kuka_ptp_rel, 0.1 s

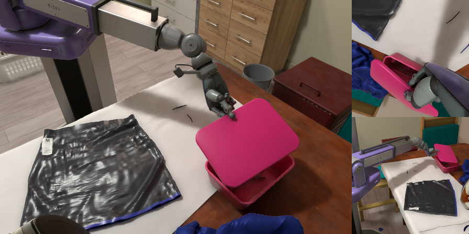R joints -76 83 175 -32 -42 -124, 345 762 182, 75 65 -8, -16 7 -98, 0, tips 15 38 122, 23 52 120, 7 52 122, -8 29 65, -16 31 56. Torso joints 651. Camera 896 706 695, -71 -13 -69, -18 98 0

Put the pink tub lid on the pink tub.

PTP_REL {A1 0.16, A2 -1.23, A3 0.7, A4 -0.69, A5 1.13, A6 -2.71}
